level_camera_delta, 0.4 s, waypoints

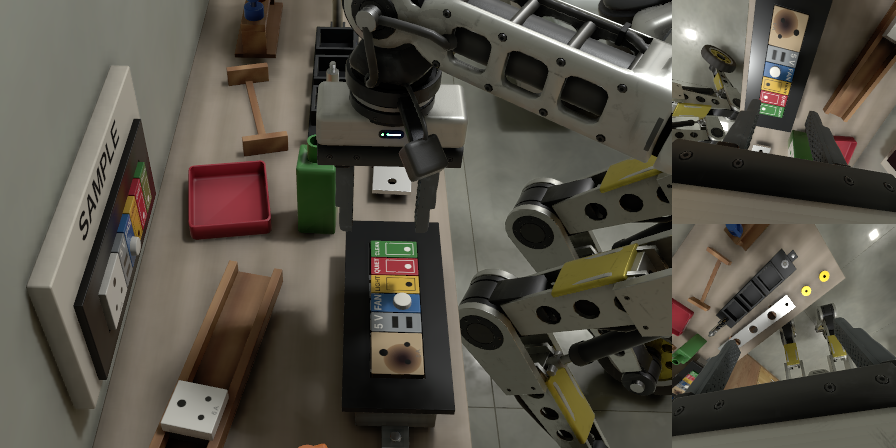R 58 362 941, 0 100 0, 48 0 88, 110. L 44 493 502, 0 100 -1, -100 0 3, 53. Base. Camera 627, 0 71 71, 100 -1 0

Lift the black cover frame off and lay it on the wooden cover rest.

L512545474501500500557 B500500500
